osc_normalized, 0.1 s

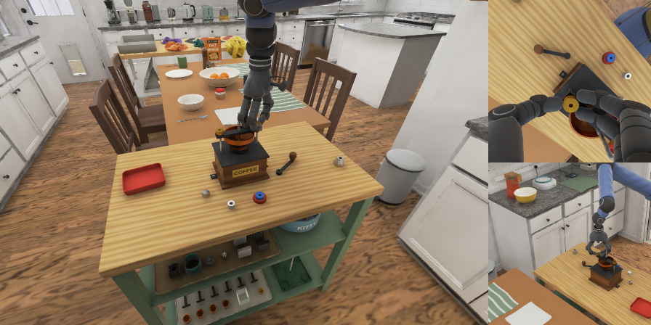R 781 -79 173, -1 0 -100, -82 57 1, 21, tips 0 -23 159, 15 20 160, -15 20 160. Base. Head -3 38. Camera 143 -8 526, 79 -3 -62, -4 -100 0

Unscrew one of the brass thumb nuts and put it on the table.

[0.000, 0.000, 0.000, -0.005, 0.002, -0.013, 0.74, 0.000, 0.000, 0.000, 0.000, 0.000, 0.000, 0.000, 0.000, 0.000, 0.000, 0.000, 0.000, 0.000, 0.000]
